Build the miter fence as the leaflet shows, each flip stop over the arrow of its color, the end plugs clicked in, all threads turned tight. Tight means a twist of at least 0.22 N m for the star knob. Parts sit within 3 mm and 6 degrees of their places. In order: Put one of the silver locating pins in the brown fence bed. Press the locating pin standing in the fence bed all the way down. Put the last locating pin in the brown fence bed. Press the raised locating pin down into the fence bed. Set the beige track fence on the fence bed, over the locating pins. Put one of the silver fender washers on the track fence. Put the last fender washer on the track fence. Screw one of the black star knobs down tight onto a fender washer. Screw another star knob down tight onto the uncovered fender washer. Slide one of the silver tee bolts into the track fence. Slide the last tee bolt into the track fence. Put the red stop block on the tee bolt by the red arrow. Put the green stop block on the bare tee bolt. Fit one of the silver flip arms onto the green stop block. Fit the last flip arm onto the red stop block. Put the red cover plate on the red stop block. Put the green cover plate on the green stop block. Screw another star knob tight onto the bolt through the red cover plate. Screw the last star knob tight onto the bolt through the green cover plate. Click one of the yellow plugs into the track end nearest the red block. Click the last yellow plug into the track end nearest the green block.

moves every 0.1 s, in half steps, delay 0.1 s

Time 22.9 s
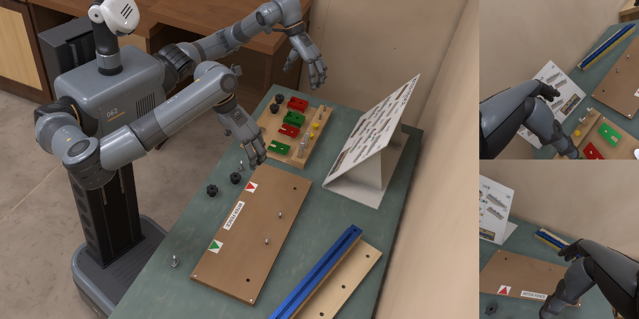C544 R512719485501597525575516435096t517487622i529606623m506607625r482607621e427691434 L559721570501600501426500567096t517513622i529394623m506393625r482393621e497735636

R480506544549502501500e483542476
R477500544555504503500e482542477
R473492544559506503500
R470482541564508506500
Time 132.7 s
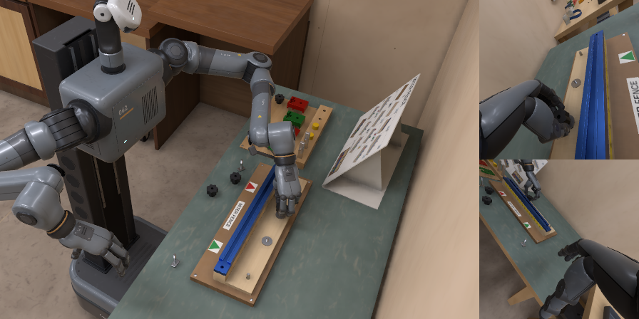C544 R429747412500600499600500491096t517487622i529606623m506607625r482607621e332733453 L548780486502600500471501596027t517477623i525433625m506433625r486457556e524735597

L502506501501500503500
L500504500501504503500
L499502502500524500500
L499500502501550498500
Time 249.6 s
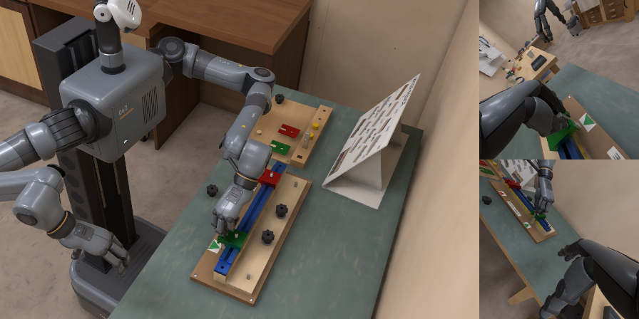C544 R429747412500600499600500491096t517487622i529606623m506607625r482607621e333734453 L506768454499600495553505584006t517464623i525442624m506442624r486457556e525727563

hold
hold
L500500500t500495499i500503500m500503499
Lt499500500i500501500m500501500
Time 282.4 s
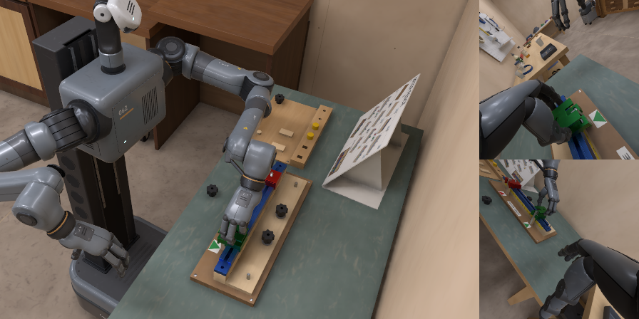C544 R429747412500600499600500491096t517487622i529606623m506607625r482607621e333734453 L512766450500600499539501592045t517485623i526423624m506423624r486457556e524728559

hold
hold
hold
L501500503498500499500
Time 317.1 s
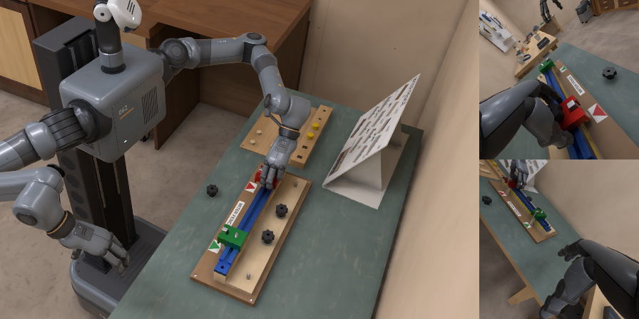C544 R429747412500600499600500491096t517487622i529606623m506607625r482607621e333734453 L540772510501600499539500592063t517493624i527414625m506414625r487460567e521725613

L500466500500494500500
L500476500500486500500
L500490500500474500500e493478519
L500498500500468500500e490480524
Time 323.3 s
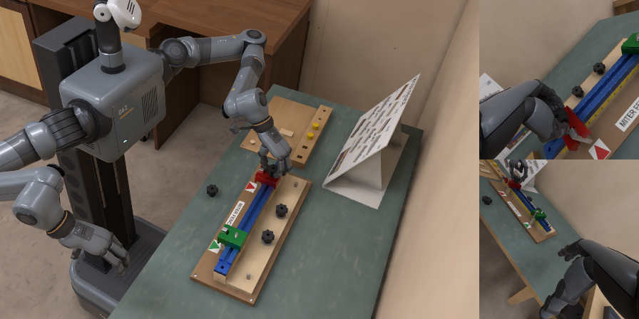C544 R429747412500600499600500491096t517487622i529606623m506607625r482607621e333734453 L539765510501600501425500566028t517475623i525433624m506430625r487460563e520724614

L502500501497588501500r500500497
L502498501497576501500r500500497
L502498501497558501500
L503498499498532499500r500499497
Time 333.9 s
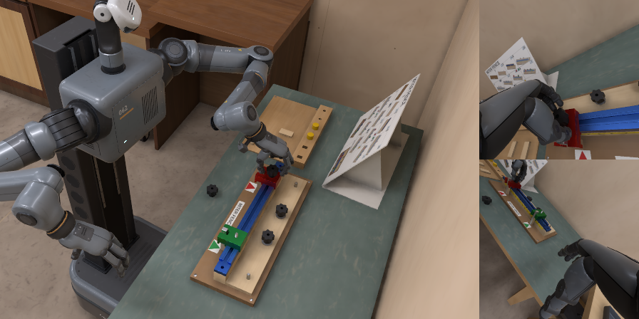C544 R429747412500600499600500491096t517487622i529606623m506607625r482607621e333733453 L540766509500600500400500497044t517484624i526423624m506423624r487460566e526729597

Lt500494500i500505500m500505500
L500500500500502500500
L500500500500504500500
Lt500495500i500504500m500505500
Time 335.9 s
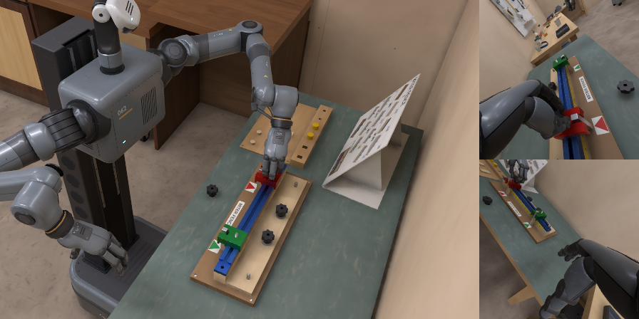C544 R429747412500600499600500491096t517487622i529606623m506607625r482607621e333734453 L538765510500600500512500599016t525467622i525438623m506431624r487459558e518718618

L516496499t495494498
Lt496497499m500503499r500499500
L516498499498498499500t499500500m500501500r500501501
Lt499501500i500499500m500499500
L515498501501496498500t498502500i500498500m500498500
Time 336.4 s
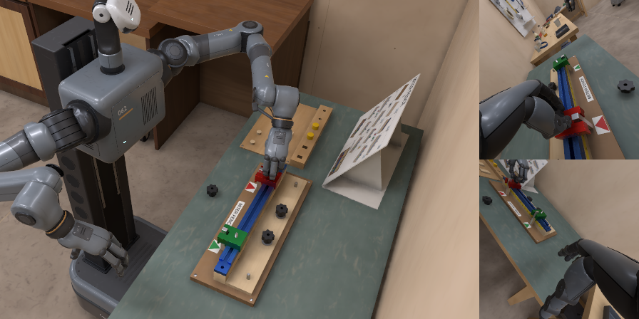C544 R429747412500600499600500491096t517487622i529606623m506607625r482607621e333734452 L538765510500600499512501599017t527468622i525437623m506431624r487458557e518718618

L513498500503486499500t497503500i500498500m500497500
L509498500500472500500t496504500i500497500m500496500
L507498499500462500500t492512501i501490501m500493500r500500504
L506498501500458500500t487514501i501488501m500496500r500501506
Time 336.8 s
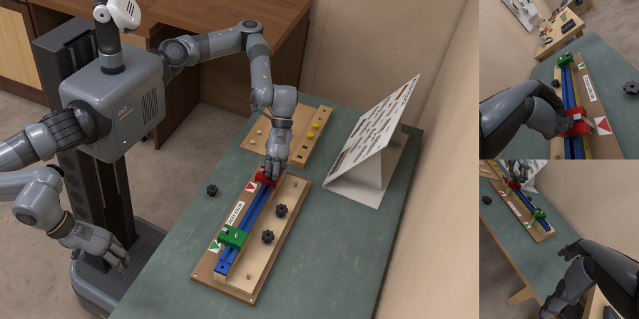C544 R429747412500600499600500491096t517487622i529606623m506607625r482607621e333734452 L539765510501600499501501600024t529471622i525434623m506428624r487459558e518717619

L504500500500468500500t488515501i501489501m500497500
L498502499500486500500t492507500i500496500r500500505
L498500499t498501500
Lt501497500
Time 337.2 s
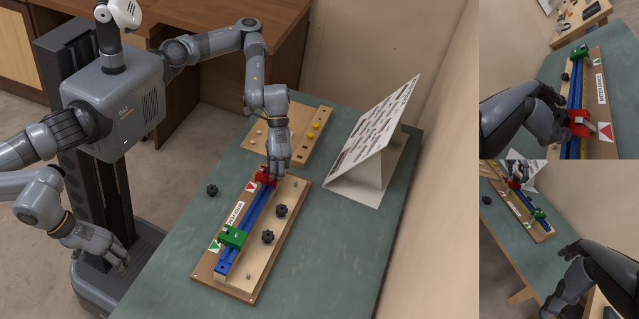C544 R429747412500600499600500491096t517487622i529606623m506607625r482607621e333734452 L540765510501600500480500598047t516486623i526422624m506423624r487460564e517717621

Lr500500501
Lt501494500i500504500m500505500r500500501
L500500500500502500500
Li500504500
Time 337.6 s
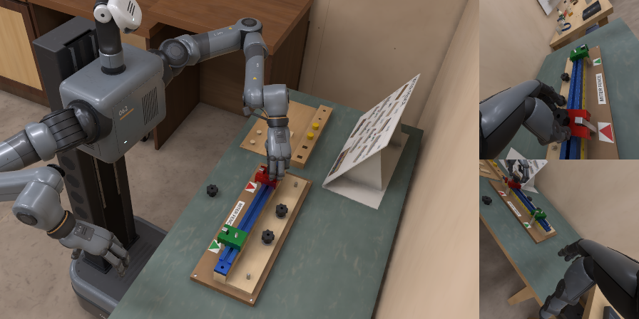C544 R429747412500600499600500491096t517487622i529606623m506607625r482607621e333734452 L540765510501600500480500598041t517482623i526424624m506425624r487460566e517717621

L500500500500502500500t500496500i500504500m500505500
L500500500500502500500i500504500
L500500500500502500500t500497500m500505500
L500500500500502500500t500502500i500503500m500505500
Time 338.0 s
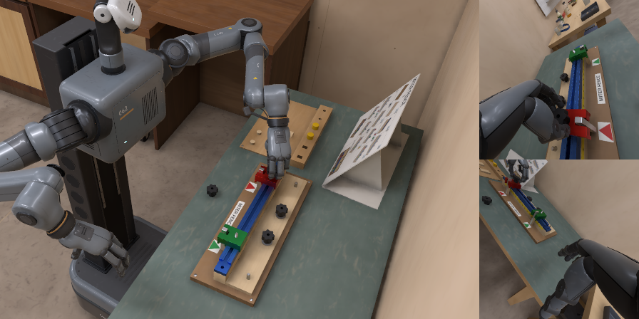C544 R429747412500600499600500491096t517487622i529606623m506607625r482607621e333734452 L540765510501600500482500598032t517478623i526429624m506430624r487460567e517717621

L500500500500504500500i500503500m500499500
L500500500500516500500i500503501m500499500
L500500500500534500500i500503500
L501500503500548500500t500499500i500499500m500501500
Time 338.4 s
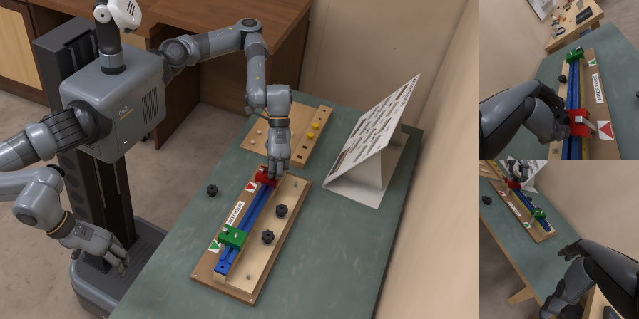C544 R429747412500600499600500491096t517487622i529606623m506607625r482607621e333734452 L540765510501600500491500600033t517480623i525432625m506430625r487460567e517717620

L501500503500556500500t501484497i500506498m500508497r500500498
L500500500500544500500t502470492i499514496m500514495r500500497
L500498500500522500500t504463486i498519494m500518492
Lt502468489i499516495m500515494r500500497e502494496
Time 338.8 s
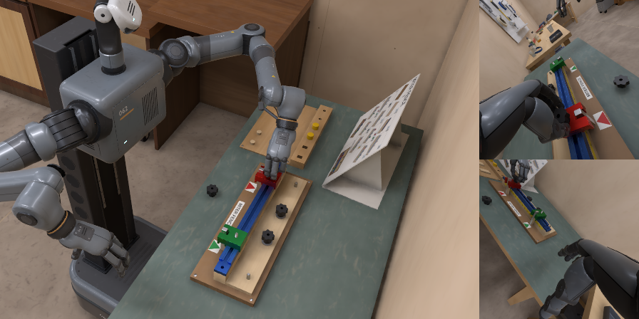C544 R429747412500600499600500491096t517487622i529606623m506607625r482607621e333734452 L540765510501600499524501597027t518476623i525433624m506433624r487460565e519719617

L498498499500500500500t502466486i499518494m500516493r500500497
hold
Lr500500497
hold
L498498499500512500500
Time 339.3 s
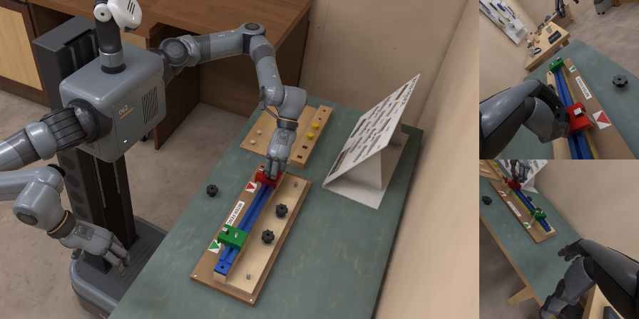C544 R429747412500600499600500491096t517487622i529606623m506607625r482607621e333733453 L540765510501600499524501597026t519475623i525433624m506433624r487460561e520718616

L500498500500530500500t501466487r500499497
L500498500500550500500
L500498500500566500500
L500498500500568500500
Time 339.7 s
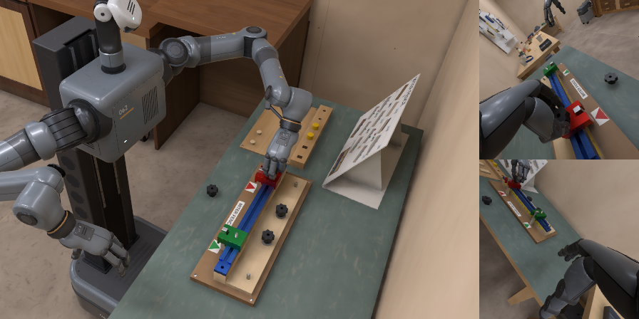C544 R429747412500600499600500491096t517487622i529606623m506607625r482607621e333733453 L540765510501600499543501590026t520475623i525433624m506433624r487459558e521721612

L499498502500558500500t498466487r500499499
L497498501500538500500
L497498501501518498500
Lt494466487m500515494r500499500
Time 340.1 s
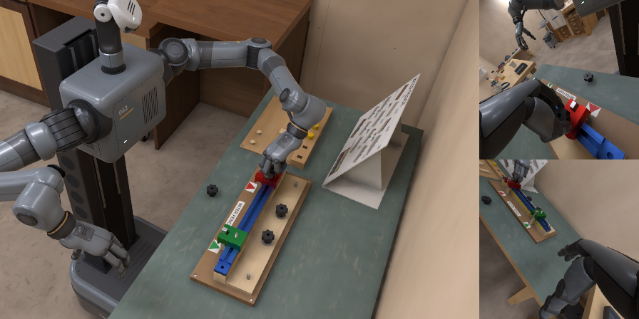C544 R429747412500600499600500491096t517487622i529606623m506607625r482607621e333733453 L540765510500600499575501567026t523475623i525432624m506434624r486458557e525724603

hold
hold
L499498502500522500500
L499498502500540500500t493466486e509502464
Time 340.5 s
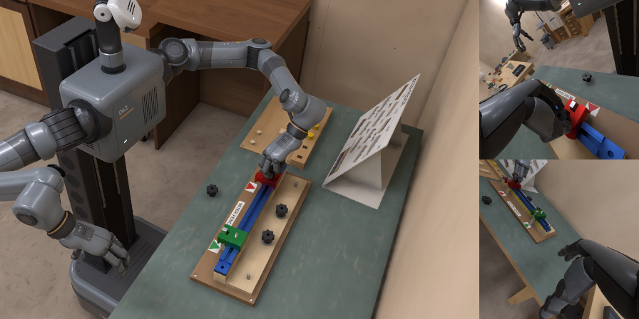C544 R429747412500600499600500491096t517487622i529606623m506607625r482607621e333733453 L540765510501600499576500564026t523475623i525432624m506434624r486457556e525724602

L499498502500548500500
L502498501500546500500
L504498497500530500500t492467486
hold
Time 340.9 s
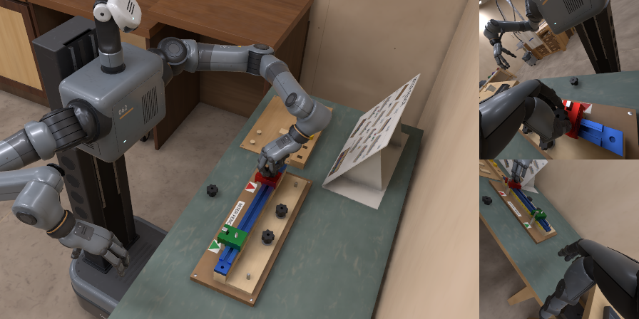C544 R429747413500600499600500491096t517487622i529606623m506607625r482607621e333734453 L540765511500600499592501538024t523474623i525434624m506433624r486457557e526725595

hold
L502498496501514498500t490468486m500517492
L502498496501524498500
L503498495500528500500
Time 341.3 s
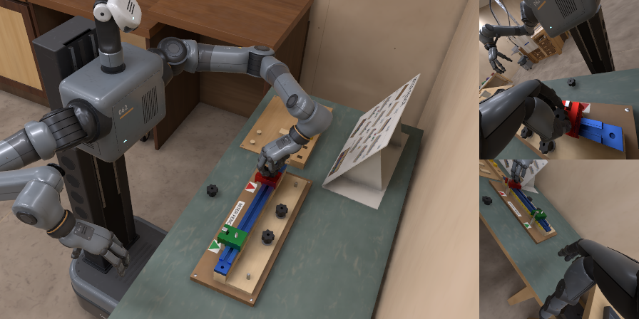C544 R429747413500600499600500491096t517487622i529606623m506607625r482607621e333734453 L540766511500600499595501532024t522474623i525434624m506433624r486457557e527725593

L503498495500528500500
L503498495501520498500t489468487
hold
hold
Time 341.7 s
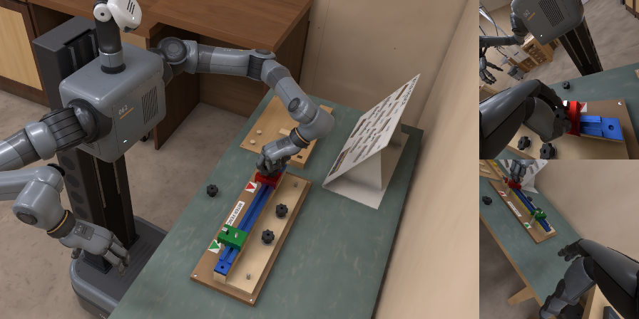C544 R429747413500600499600500491096t517487622i529606623m506607625r482607621e333733453 L540766511499600499598501519024t523474623i525434624m506432624r486457557e527725589

Lt494476491i499513496m500514494
Lt496492498i500504499m500505499
Lt500501500i500499500m500499500
Lt499501500i500499500
Lt498502500i500499500m500498500
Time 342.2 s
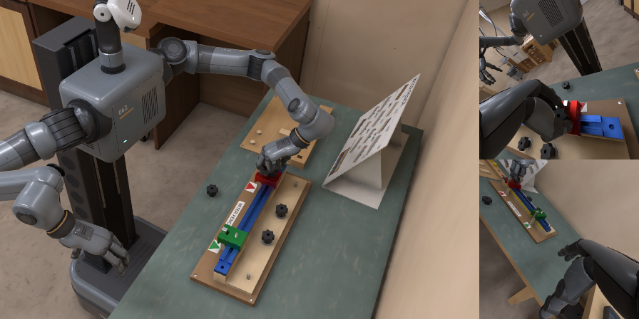C544 R429747412500600499600500491096t517487622i529606623m506607625r482607621e333733453 L540765510499600499598501518027t525475623i525432624m506431625r486457557e527725588

L501500498t498502500i500499500m500498500
Lt498505500i500495500m500494500r500501502
Lt495507500i501493500m500493500r500501505
Lt495505500i501493500m500495500r500501505
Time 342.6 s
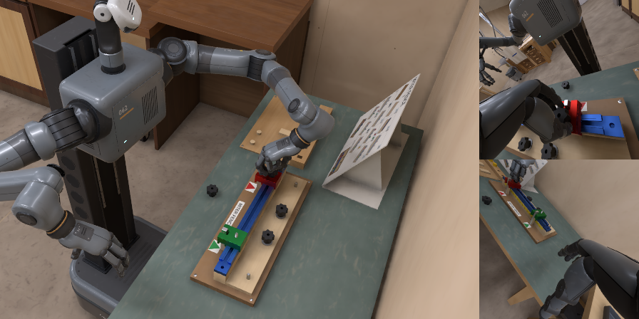C544 R429747412500600499600500491096t517487622i529606623m506607625r482607621e333733453 L540765510500600499599500517035t522479623i526428625m506427625r486457557e527725588

Li500497500r500501505
Lr500501505
Lt499500501i500501500r500501504
Lr500501503
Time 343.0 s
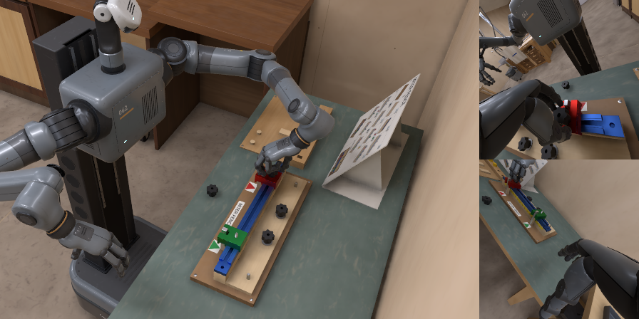C544 R429747412500600499600500491096t517487622i529606623m506607625r482607621e333734453 L540765510500600499599500517043t518483623i526423625m506424625r487459564e527725588

hold
hold
L500474500t499503500i500497500m500497500e501482503
L495450502
L463448501500498500500m500498500
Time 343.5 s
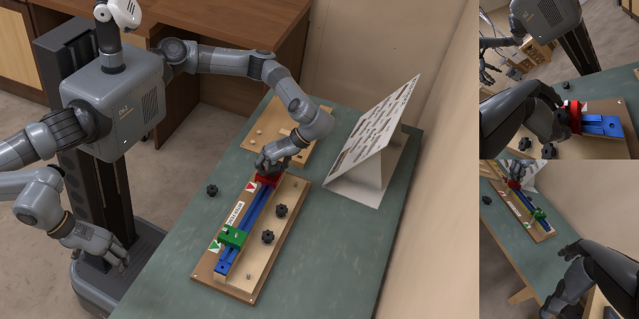C544 R429747412500600499600500491096t517487622i529606623m506607625r482607621e333734453 L540763510500600499599500517044t517483624i526423625m506423625r487460566e528724588

L428460501500494500500
L404478502500492500500
L396498505500492500500e494494537
L395514502499492502500
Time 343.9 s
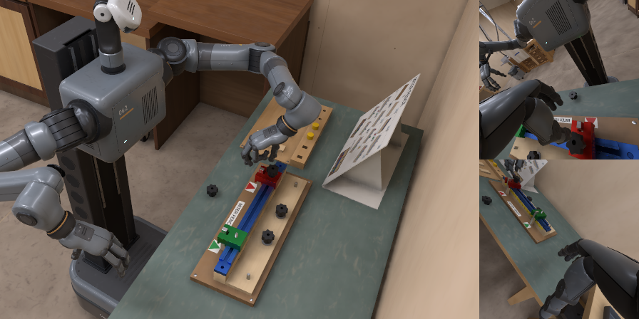C544 R429747412500600499600500491096t517487622i529606623m506607625r482607621e333733453 L526755510500600499598500520048t517486624i526421625m506421625r487460566e527721593

L396528500499492502500
L405546501499492502500
L418564502501492503500
L436582501499494502500
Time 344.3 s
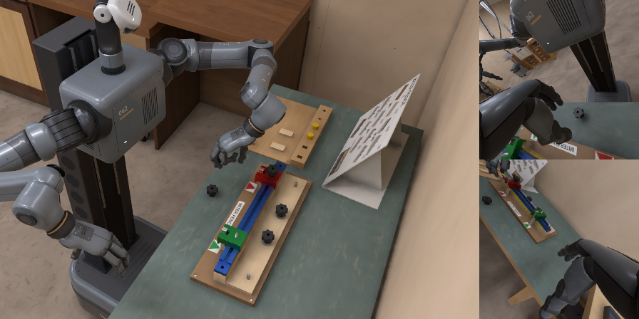C544 R429747412500600499600500491096t517487622i529606623m506607625r482607621e333734452 L504760510500600499596500526048t517486624i526421625m506421625r487460566e526723599

L458590499
L479580498e495530502
L492560498
L498532499
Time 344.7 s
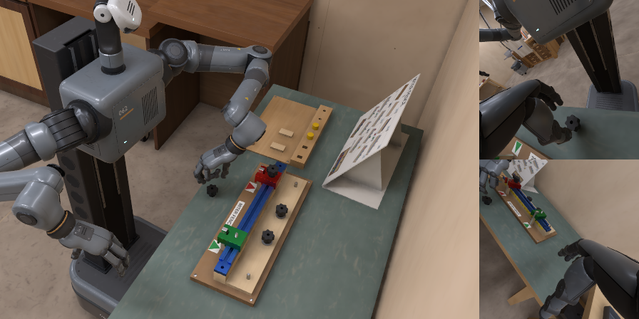C544 R429747412500600499600500491096t517487622i529606623m506607625r482607621e333734453 L494779510500600500596500529048t517486624i526421625m506421625r487460566e525730600

L499510502
hold
hold
hold
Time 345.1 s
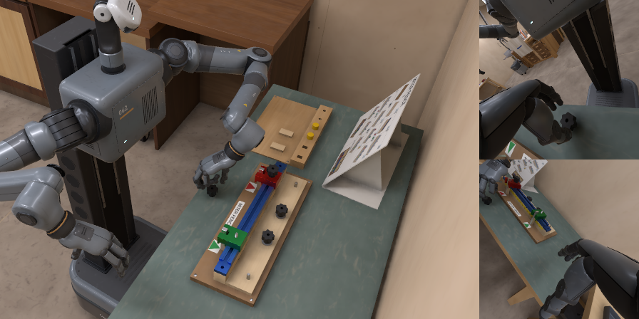C544 R429747412500600499600500491096t517487622i529606623m506607625r482607621e333734453 L494783510500600499596500529048t517486624i526421625m506421625r487460566e524732600

L500516500500498500500
L502532501
L502538501
L502532501502500501500
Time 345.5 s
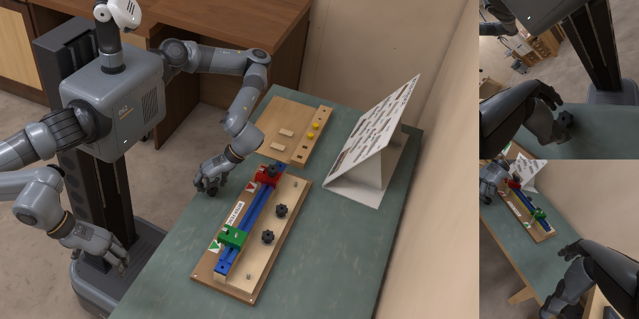C544 R429747412500600499600500491096t517487622i529606623m506607625r482607621e333734453 L494788510500600500596500530048t517486624i526421625m506421625r487460566e524733600

L502520501
hold
hold
hold
Lt500494500i500505500m500505500
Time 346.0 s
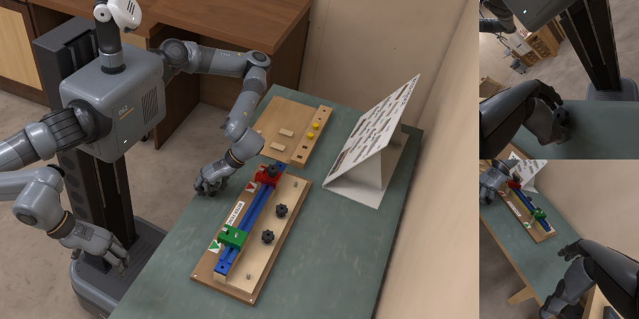C544 R429747412500600499600500491096t517487622i529606623m506607625r482607621e333734453 L495791510500600501596500530048t517486624i526421625m506421625r487460566e524736600

hold
Lt500494500m500505500
Lt500495500i500505500m500505500
Lt500495500i500505500m500505500
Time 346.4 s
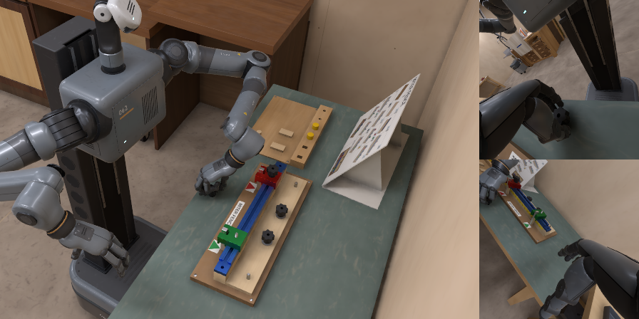C544 R429747412500600499600500491096t517487622i529606623m506607625r482607621e333734453 L495791510500600501596500530038t517480624i526426625m506426625r487460566e524736600

Lt500495500i500505500m500505500
Lt500495500i500505500m500505500
Lt500500499i500505500m500500499
Lt500495499i500501500m500502499
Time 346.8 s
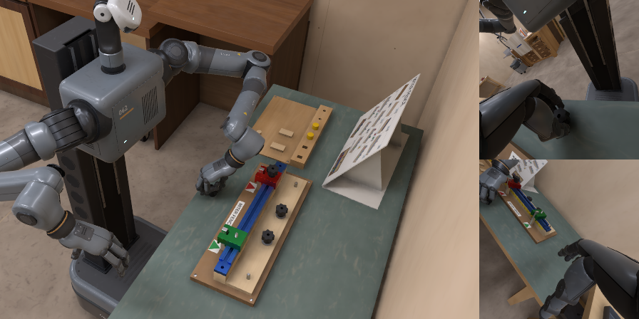C544 R429747412500600499600500491096t517487622i529606623m506607625r482607621e333734453 L495791510500600501596500530030t517477624i526431625m506430625r487460566e524736600

Lt501487497i500504499m500505498r500500498
Lt502480495i500506498m500508498r500500497
Lt502485496m500507498
L500486500m500508498r500500497
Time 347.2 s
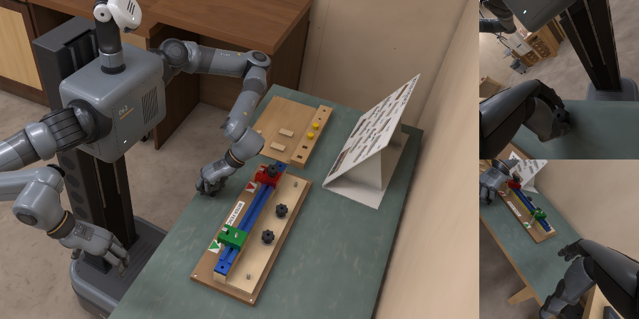C544 R429747412500600499600500491096t517487622i529606623m506607625r482607621e333734453 L495791510500600501596500530028t517475623i526431625m506430625r487460564e524736600

L500464500t501486497r500500497
L502438496500494500500i499507498
L504416488500488500500t501485496m500509497r500500497
L509412478500480500500t502484496i499507498e508458493
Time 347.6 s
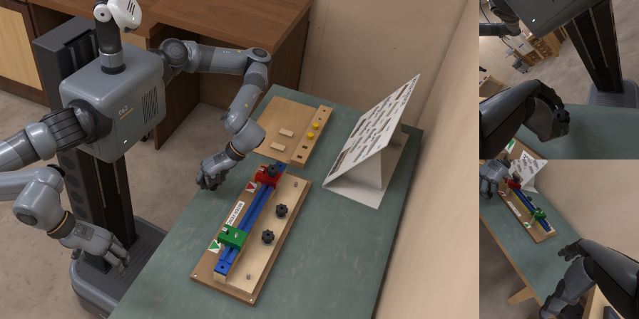C544 R429747412500600499600500491096t517487622i529606623m506607625r482607621e333734453 L495781509500600500595500533028t516475623i525431624m506431625r487460561e524733600

L512422463500470500500r500499497
L514438455500464500500t502483496i499508498m500509497
L514452451500464500500t502482495r500499498
L517464450500464500500r500499499
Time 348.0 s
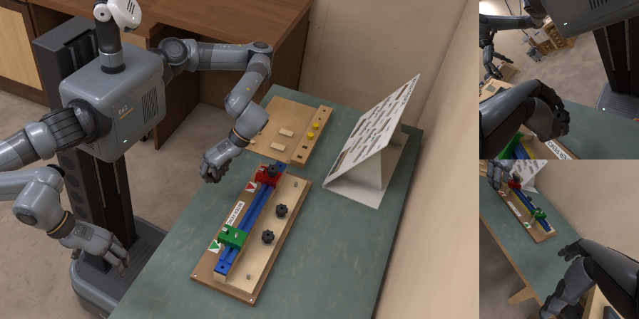C544 R429747412500600499600500491096t517487622i529606623m506607625r482607621e333733453 L498765501500600500585500553028t516475623i525431624m506431625r487459558e526725598

L516472447500464500500m500510497r500499499
L517478446500464500500t502481495i499509498r500499499
L517480441498464499500t502480495
L520484436498464499500
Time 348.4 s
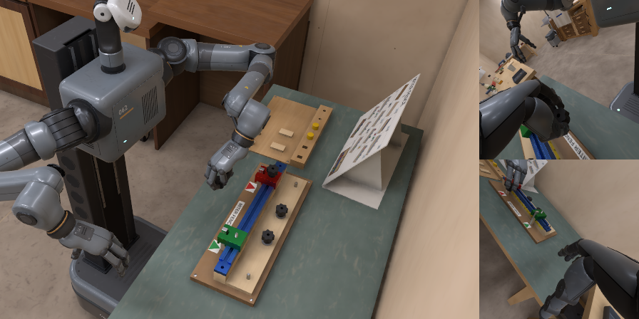C544 R429747412500600499600500491096t517487622i529606623m506607625r482607621e333733453 L501759489499600500567500574027t516475623i526431624m506431625r486458556e527722592

L521488434498464499500e504486457
L524490427498464499500e503486454
L527494417498464499500e501492442
L527498408498466499500e497492427
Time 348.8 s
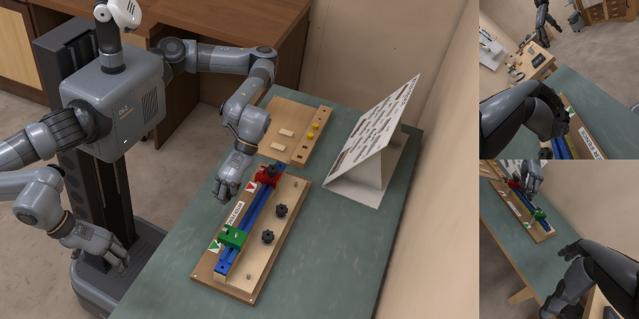C544 R429747412500600499600500491096t517487622i529606623m506607625r482607621e333734453 L507756474499600500545501589027t516474623i526431624m506430625r486457556e528720583

L527500404498470499500e493490422
L526504410498476499500e489496429
L522512426498484499500
L515518454498490499500
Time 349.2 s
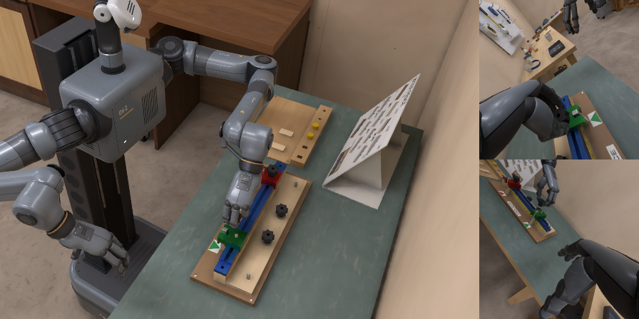C544 R429747412500600499600500491096t517487622i529606623m506607625r482607621e333733453 L512757454499600500526501597027t516474623i526431624m506430625r486457556e526718567

L507520481
L503516499
hold
hold
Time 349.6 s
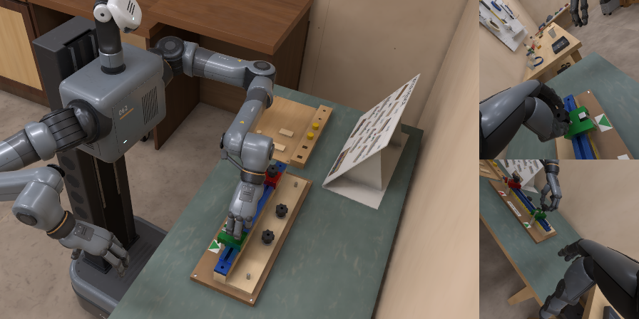C544 R429747412500600499600500491096t517487622i529606623m506607625r482607621e333734453 L514760450499600499523501597027t516474623i526431624m506430625r486457556e525720561

hold
hold
L500500500
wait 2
L499500502498500499500
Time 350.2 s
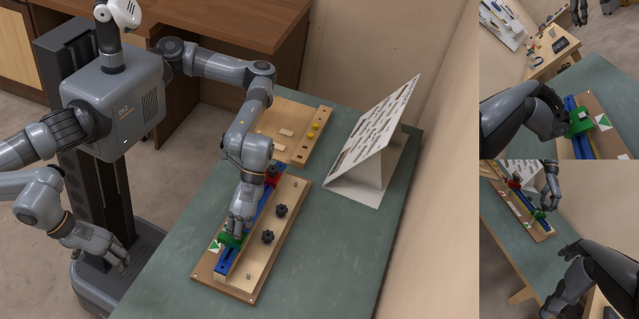C544 R429747412500600499600500491096t517487622i529606623m506607625r482607621e333734453 L514760450499600499523501597027t516474623i526431624m506430625r486457556e525720561

L499500502496500498500
L500500504
L500502504498500499500
hold
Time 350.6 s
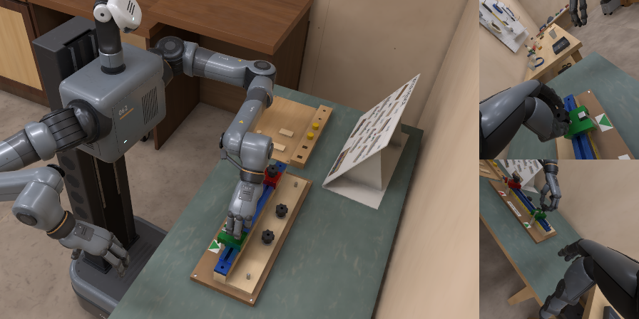C544 R429747412500600499600500491096t517487622i529606623m506607625r482607621e333734453 L514760450500600497523503597027t516474623i526431624m506430625r486457556e525720563

hold
Lt503481495i499510498m500511496
hold
hold
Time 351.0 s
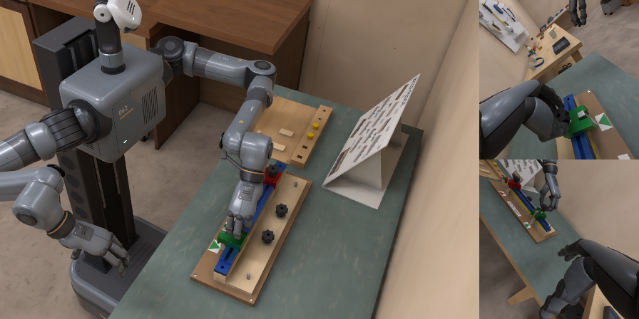C544 R429747412500600499600500491096t517487622i529606623m506607625r482607621e333734453 L514761451500600497523503597027t517475624i526431625m506431625r486457556e526720563

L500500500497500501500
hold
L499502502
L497504501
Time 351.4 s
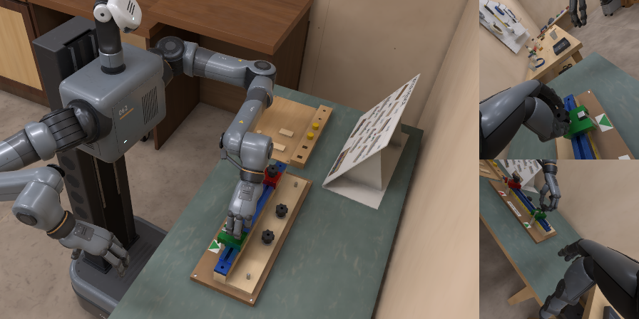C544 R429747412500600499600500491096t517487622i529606623m506607625r482607621e333734453 L514761450500600496523504597027t517475624i525431625m506431625r486457556e526721563

L500508500
L500508500
L500506500
hold
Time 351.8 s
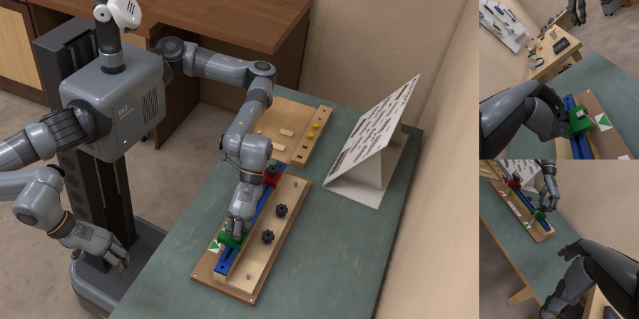C544 R429747412500600499600500491096t517487622i529606623m506607625r482607621e333734453 L514762451500600496523504597027t517475624i525431625m506431625r486457556e526722564

hold
hold
L500504500
L501508498
L501508498
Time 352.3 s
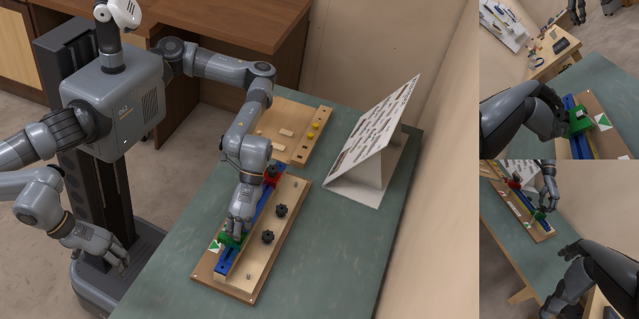C544 R429747412500600499600500491096t517487622i529606623m506607625r482607621e333734453 L514763450500600496523504597027t517475624i525431625m506431625r486457556e526722564

L498504499498504499500
L500504500498528499500
L502504501500554500500
L504504500503578499500
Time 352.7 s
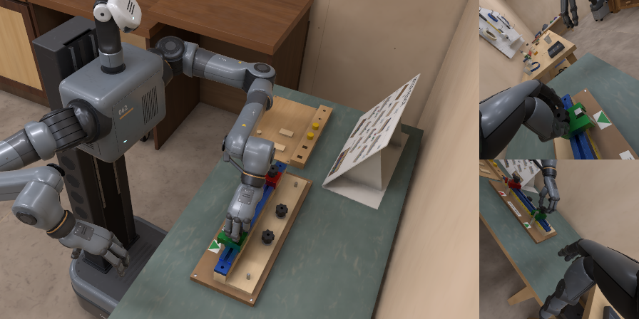C544 R429747413500600499600500491096t517487622i529606623m506607625r482607621e333734453 L514764450500600495536505593027t517475624i525431625m506431625r486457556e525723563

L503504499502596501500
L503502499500602500500
L503502499500600500500
L503502499502590501500
